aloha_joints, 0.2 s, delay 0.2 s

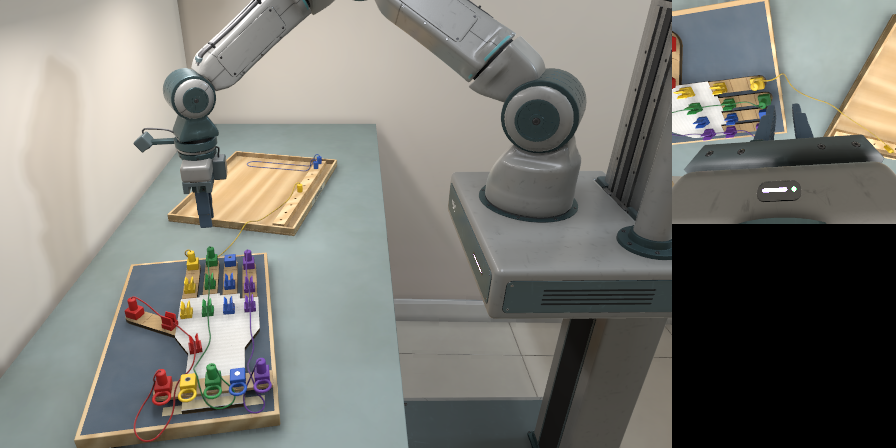R joints 29 52 43 90 -42 54 22, 629 -11 109, 1 -1 -100, 12 -99 1, 23. Torso joints 573. Base. Camera 389 839 569, 1 -87 -49, -100 0 -1
[0.500, 0.914, 0.749, 1.578, -0.738, 0.945, 0.383, 0.21, 0.573, 0.000, 0.000, 0.000]

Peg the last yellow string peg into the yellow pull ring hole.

[0.734, 0.835, 0.740, 1.743, -0.736, 0.854, 0.359, 0.21, 0.572, 0.000, 0.000, 0.000]
